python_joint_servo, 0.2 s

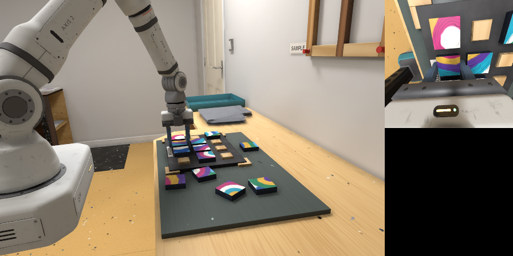R joints -39 39 111 0 30 133, 450 313 840, 0 0 -100, 100 -8 0, 53. Torso joints 509. Base. Camera 311 -566 1156, 21 94 -28, 97 -23 -6
arm.servo_j([-0.676, 0.685, 1.935, -0.001, 0.520, 2.326])
arm.gripper.move(0.053)
torso.move(0.509)
base.move(0.000, 0.000, 0.000)

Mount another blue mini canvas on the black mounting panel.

arm.gripper.move(0.063)
